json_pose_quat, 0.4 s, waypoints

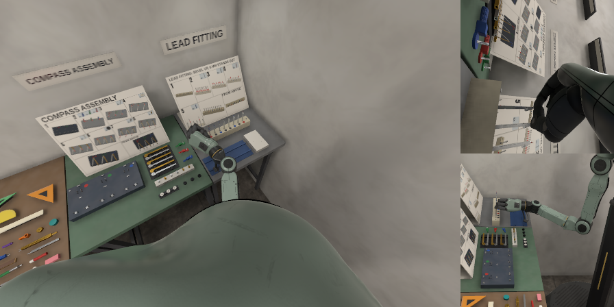R 602 313 916, 90 40 -16, -29 84 47, 0, tips 21 49 129, 26 60 130, 8 53 85, -13 49 75. Base. Head 14 56. Camera 99 18 1532, 54 14 -83, 25 -97 0
{"arm": {"position": [0.602, 0.313, 0.916], "rotation": [0.582, 0.029, 0.762, 0.284], "gripper": 0.000, "thumb": [0.021, 0.049, 0.129], "index": [0.026, 0.060, 0.130], "middle": [0.008, 0.053, 0.085], "ring": [-0.013, 0.049, 0.075]}, "base": [0.000, 0.000, 0.000], "head": [0.250, 0.980]}

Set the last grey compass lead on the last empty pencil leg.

{"arm": {"position": [0.604, 0.312, 0.916], "thumb": [0.023, 0.053, 0.127], "index": [0.026, 0.057, 0.129]}}
